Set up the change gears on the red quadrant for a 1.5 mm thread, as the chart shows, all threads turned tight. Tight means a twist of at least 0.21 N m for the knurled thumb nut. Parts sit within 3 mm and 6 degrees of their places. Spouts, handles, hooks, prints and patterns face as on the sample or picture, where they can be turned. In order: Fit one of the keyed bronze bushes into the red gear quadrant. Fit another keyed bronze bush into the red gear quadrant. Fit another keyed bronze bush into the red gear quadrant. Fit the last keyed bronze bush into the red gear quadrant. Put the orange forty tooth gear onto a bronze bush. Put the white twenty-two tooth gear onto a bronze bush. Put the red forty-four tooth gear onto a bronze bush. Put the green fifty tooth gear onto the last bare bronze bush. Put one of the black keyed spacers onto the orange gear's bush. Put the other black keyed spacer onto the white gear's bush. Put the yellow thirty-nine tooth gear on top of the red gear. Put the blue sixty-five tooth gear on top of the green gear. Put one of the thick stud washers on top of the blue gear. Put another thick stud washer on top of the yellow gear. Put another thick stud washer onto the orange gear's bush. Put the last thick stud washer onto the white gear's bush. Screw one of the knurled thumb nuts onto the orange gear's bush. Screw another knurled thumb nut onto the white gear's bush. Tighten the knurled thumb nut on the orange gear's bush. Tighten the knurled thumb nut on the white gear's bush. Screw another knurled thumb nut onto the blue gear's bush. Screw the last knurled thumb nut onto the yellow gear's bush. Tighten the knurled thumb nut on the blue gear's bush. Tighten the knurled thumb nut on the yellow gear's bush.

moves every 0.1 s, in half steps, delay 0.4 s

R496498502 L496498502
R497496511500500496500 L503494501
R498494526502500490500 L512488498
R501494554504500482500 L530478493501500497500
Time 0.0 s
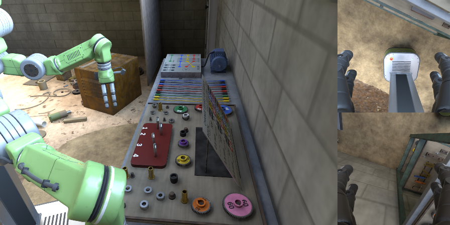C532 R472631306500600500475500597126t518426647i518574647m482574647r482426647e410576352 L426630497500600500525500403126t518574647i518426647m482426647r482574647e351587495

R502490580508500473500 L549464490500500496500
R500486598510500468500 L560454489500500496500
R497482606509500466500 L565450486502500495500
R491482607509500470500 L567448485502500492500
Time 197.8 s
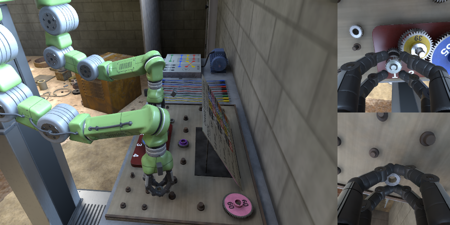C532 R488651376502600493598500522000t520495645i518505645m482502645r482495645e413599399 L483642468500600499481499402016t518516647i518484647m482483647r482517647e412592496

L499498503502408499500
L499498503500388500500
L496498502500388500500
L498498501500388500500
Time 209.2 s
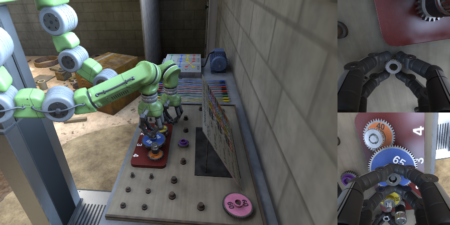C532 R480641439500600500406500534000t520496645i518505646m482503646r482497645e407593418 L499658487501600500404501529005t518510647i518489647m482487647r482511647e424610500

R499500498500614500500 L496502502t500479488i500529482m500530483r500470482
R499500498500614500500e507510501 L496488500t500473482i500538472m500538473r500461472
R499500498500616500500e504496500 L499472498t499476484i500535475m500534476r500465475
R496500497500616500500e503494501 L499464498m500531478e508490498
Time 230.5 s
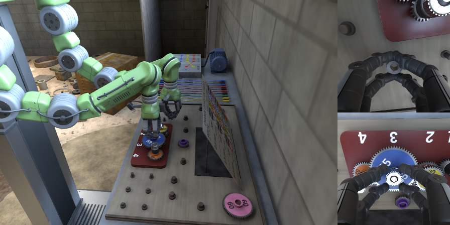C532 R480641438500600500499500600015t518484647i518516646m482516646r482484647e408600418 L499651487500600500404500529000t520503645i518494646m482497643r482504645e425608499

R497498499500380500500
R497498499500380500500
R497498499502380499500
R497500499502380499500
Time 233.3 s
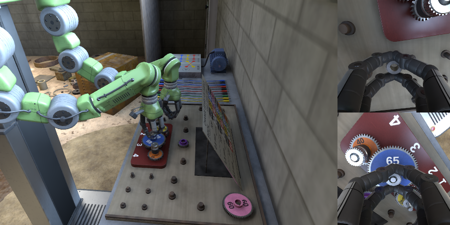C532 R480642439500600500440500580000t520499643i518505645m482505645r482495645e408600418 L499651487500600500404500529000t520503645i518494646m482497643r482504645e425608499

R496496497500620500500
R496496497500622500500
R497496499500622500500m500465475
R497496499500620500500
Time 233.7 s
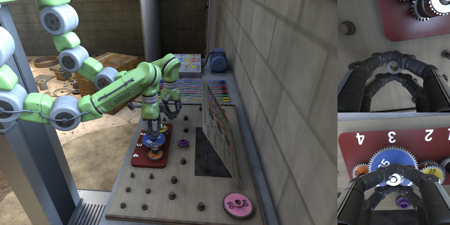C532 R480642439500600500524500597000t520499643i518506646m482505645r482495645e409602418 L499651487500600500404500529000t520503645i518494646m482497643r482504645e425608499

R496496500500620500500t499515491i500467477m500469479r500532478
R496496500499620498500t499503498i500482489m500484491r500517490
R497496499499594498500t499489503i500501498m500503500r500497499
R497496499500548500500t499484504i500510500m500511501r500489501
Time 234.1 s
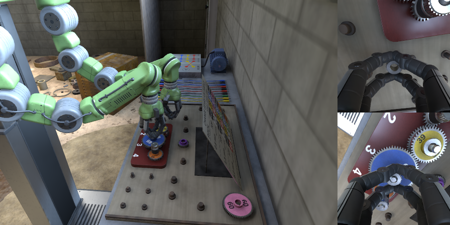C532 R480642439500600500591500541000t520500642i518506646m482505645r482495645e410604418 L499651487500600500404500529000t520503645i518494646m482497643r482504645e425608499

Rt499485504i500512501m500510501r500489501
Rt499488504i500512502m500509502r500489502
Rt499495501i500505501m500504501
Rt499499500i500501500r500499500
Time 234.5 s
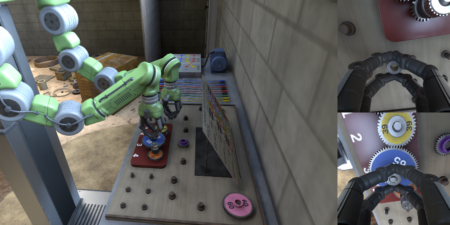C532 R480642438500600500595500468000t520497643i518505645m482507645r482494645e411607419 L499651487500600500404500529000t520503645i518494646m482497643r482504645e425608499

Rt500501500i500499500r500501500
R500502500
Rt500501500e489472497
Rm500499500
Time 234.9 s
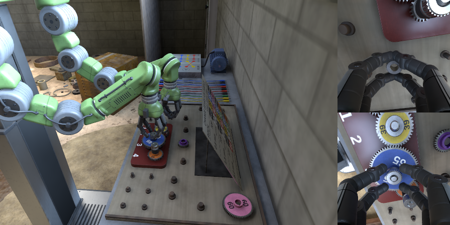C532 R480641438500600500594500466019t519482647i518517647m482516647r482482647e411607419 L499651487500600500404500529000t520503645i518494646m482497643r482504645e425608499

hold
hold
R497498499500452500500
R497498499500402500500
R497498499500382500500
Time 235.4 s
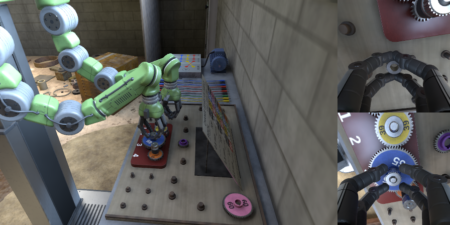C532 R480642439500600500594500467016t518484647i518516646m482516647r482484647e411607419 L499651487500600500404500529000t520503645i518494646m482497643r482504645e425608499

R496500500500382500500
R497498499500382500500
R498498501500382500500
R498498501500382500500
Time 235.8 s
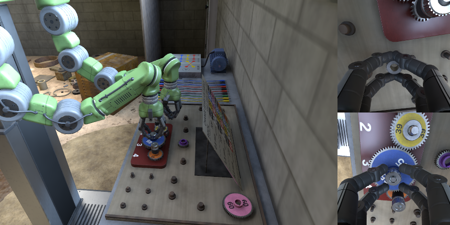C532 R480642439500600500599500512016t518484647i518516646m482516647r482484647e411606419 L499651487500600500404500529000t520503645i518494646m482497643r482504645e425608499

R497498499502382499500
R497500499500382500500
R497498499500382500500t500503500i500498500m500497500r500503500
R497498499500382500500t500505500i500495500m500495500r500505500
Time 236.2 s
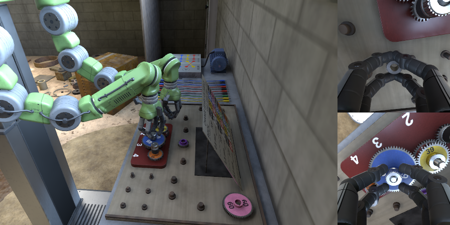C532 R480642439500600500564500577016t518484647i518516646m482516647r482484647e409602418 L499651487500600500404500529000t520503645i518494646m482497643r482504645e425608499

R499498498500382500500
R497500499500382500500t500503498i500495498m500495498r500505498
R497500499499398498500t500510495i500485493m500485493r500515493
R498500501499480498500t500501499i500498499m500498499r500502499
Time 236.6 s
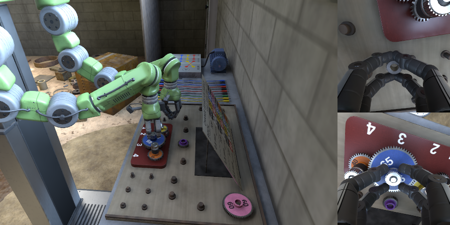C532 R480642439500600500471500596014t518485647i518516646m482514647r482485647e408599418 L499651487500600500404500529000t520503645i518494646m482497643r482504645e425608499

R496500502500566500500t500504499i500494498m500494498r500506498
R498500501502608499500t500509497i500487495m500486494r500513494
R498500501502620499500t500515493i500482491m500479489r500519490
R498498501500620500500t500508497i500491497m500488495r500510496
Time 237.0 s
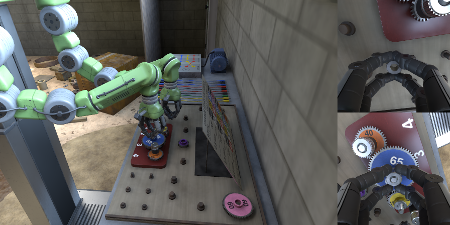C532 R480642439500600500414500550000t518492644i518508644m482507644r482492644e407595418 L499651487500600500404500529000t520503645i518494646m482497643r482504645e425608499

R500498500500618500500t499507497i500491496m500487494r500511495
R499496498500618500500t499515492i500483490m500479488r500519489
R499496498500620500500t499523487i500477484m500468479r500525483
R500496500500620500500t500527484i500475481m500463475r500526481
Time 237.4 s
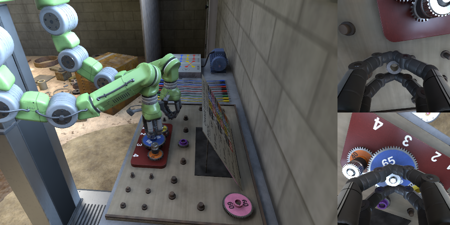C532 R480642439500600500474500596000t519494644i518502643m482504644r482497643e408599418 L499651487500600500404500529000t520503645i518494646m482498643r482504645e425608499

R498494501500620500500m500462474
R497496499500620500500
R499496498499622498500
R499496498499626498500t499529483r500525481
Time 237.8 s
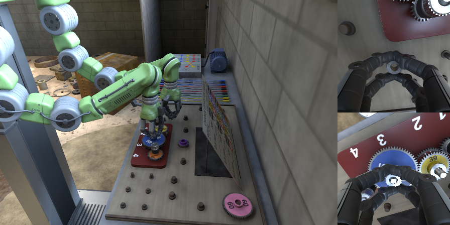C532 R480643439500600500556500583000t519491646i518498642m482509646r482502642e409603418 L499651487500600500404500529000t520503645i518494646m482497643r482504645e425608499

R499496498500626500500t499531482m500458472 L498498501
R499498498500626500500i500479483m500456471
R497506499500614500500
R496506500500568500500t500528484
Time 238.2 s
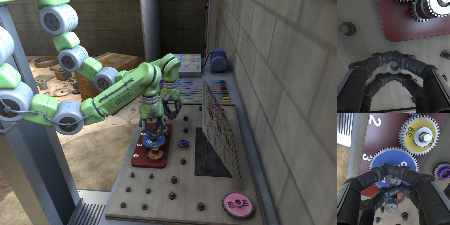C532 R480642439500600500599500513000t519487647i518495641m482513647r482506641e411607419 L499651487500600500404500529000t520503645i518494646m482497643r482504645e425608499

R494506501501524502500t500501501i500507505m500494499r500491505
Rt500503501m500493500r500491506
Rt500505500
R498498501500500500500t500508499m500490498
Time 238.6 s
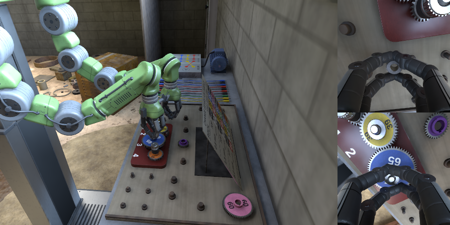C532 R481641438501600500576499435000t519491646i518497641m482513647r482505641e411607419 L499651487500600500404500529000t520503645i518494646m482498643r482504645e425608499

Rt500516493i500492497m500476489r500506497
Rt500527485i500476485m500462477r500520486
Rt499530481i500470479m500457471r500526480
Rt499532479i500467475m500455467r500529476
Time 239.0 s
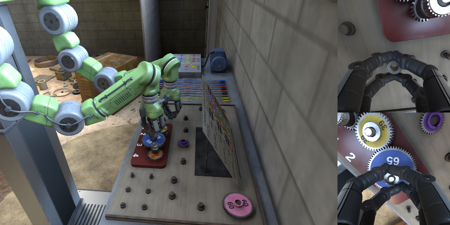C532 R481641438501600500573499432000t519488649i518498642m482515650r482505642e411607418 L499651487500600500404500529000t520503645i518494646m482497643r482504645e425608499

R496500502500498500500t499530481i500469478m500457470r500527479
R496500502500494500500t499517489i500484489m500471482r500512490 Lm500531478
Rt499496497i500511501m500498495r500486502
Rt499484499i500526504m500514498r500471504
R495498503500496500500t499484500i500527505m500515499r500472505
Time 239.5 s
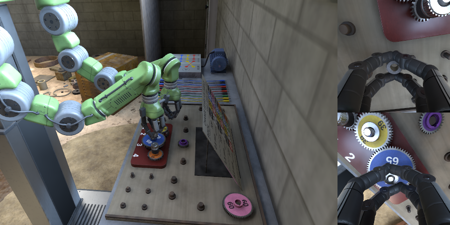C532 R481641438501600500573499432000t519491648i518499643m482511649r482504642e411607418 L499651487500600500404500529000t520503645i518494646m482498643r482504645e425608499

R494498506t500485500r500469506
R494498506t500499500i500503500m500501500r500480505 L496492502
R498484501t500499500i500503500m500502500r500491501 L498476501
R497474490501494502500t500494500i500507500m500507500r500494500 L495458491500498500500
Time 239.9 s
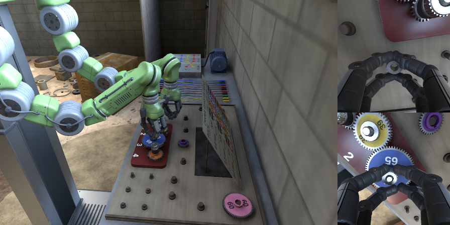C532 R481641437501600500574499433014t519482646i518513645m482517646r482496641e411607418 L499651486500600500404500529000t520503645i518494646m482498643r482504645e425608499

R491474466501484502500t500487500i500514500m500514500r500491500 L486442465500496500500
R483480439500472500500i500512500r500491500 L474436439500494500500
R478490412500454500500i500508500m500508500r500494500 L465446417500492500500
R475496398500440500500 L460462408501492502500
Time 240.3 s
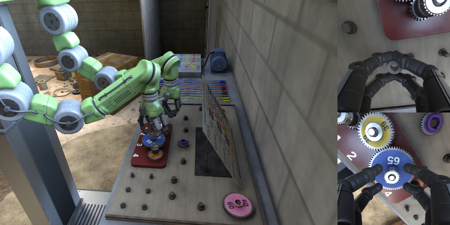C532 R481639438501600500576499435033t518475647i518524647m482524647r482471647e411606419 L499648487500600500404500529000t520503645i518494646m482498643r482504645e426607499

R476500395498430501500 L465474412501494502500
R479502396498426501500 L470486426500494500500
R479504396498426501500 L478498446
R478506399497430499500 L484506465498498501500
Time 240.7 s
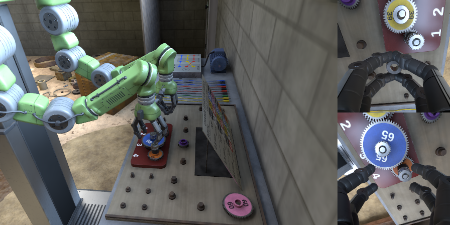C532 R478636424501600501590500457058t518463646i518537647m482537647r482463647e407601414 L494636473501600500403501524000t520503645i518494646m482498643r482504645e425602495

R478514407497440499500 L492512484
R482524423498454501500 L496514497
R488530456498470501500 L499514503
R496528484498484501500 L499516503
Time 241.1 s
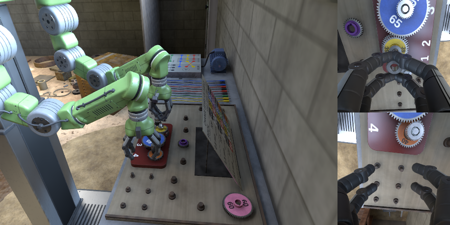C532 R473636401500600501600500509059t518462646i518538647m482538647r482462647e401598407 L488634458500600500402500521000t520503645i518494646m482498643r482504645e423600489

R499514498497494499500 L498518501
L496518502
R496500502 L496510502
hold
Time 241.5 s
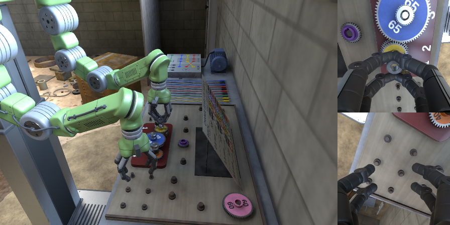C532 R470642387500600501592500538059t518462646i518538647m482538647r482462647e398599403 L488638457500600500402500521000t520503645i518494646m482498643r482504645e423602488

hold
hold
hold
Lr500465474
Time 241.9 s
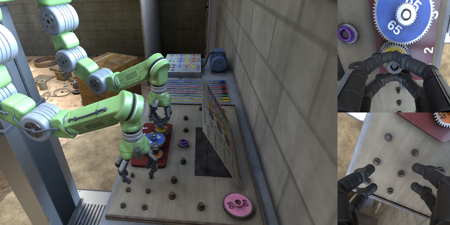C532 R470643387500600500592500540059t518462646i518538647m482538647r482462647e397600403 L488641457500600500402500521000t520503645i518494646m482498643r482504645e422605488

R497496504
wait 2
R498498501 L498498501500546500500
L498498501500594500500
L498498501500612500500
L498498501499614498500
